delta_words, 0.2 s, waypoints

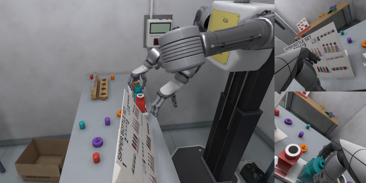R 7 549 972, 1 100 -1, -99 1 -10, 44, tips 14 20 134, 26 80 135, 7 81 135, -11 46 61. L 130 489 674, 0 100 0, 89 0 46, 104, tips 9 10 133, 25 -112 135, 6 -113 135, -11 -113 131. Base. Camera 696, 0 51 86, 100 -1 0

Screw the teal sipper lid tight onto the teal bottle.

R right 1 near 2 tipaway 1 cw 18 close 14t500501500i500500501m500499500r500499500 L right 0t500500500m500500500r500500500 B500500500
